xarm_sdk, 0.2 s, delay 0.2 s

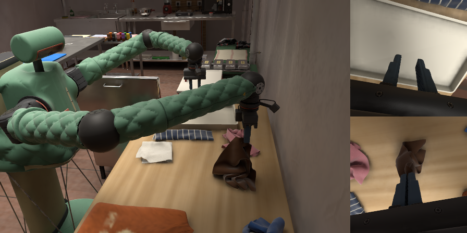R 952 -268 194, 0 -1 -100, -1 -100 1, 2. L 751 213 183, 0 0 -100, -100 0 0, 28. Base. Camera 799 -1165 746, -10 88 -46, 99 9 -4
right.set_servo_cartesian([952.0, -267.6, 193.6, 179.7, -0.3, -0.3])
right.set_gripper_position(15)
left.set_servo_cartesian([750.9, 212.6, 182.9, -179.9, -0.2, -90.2])
left.set_gripper_position(216)
base.move(0.0, 0.0, 0.0)

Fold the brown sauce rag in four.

right.set_servo_cartesian([912.3, -267.6, 258.9, 179.7, 0.0, -0.4])
right.set_gripper_position(0)
left.set_servo_cartesian([750.9, 212.6, 182.9, -179.9, -0.1, -90.2])
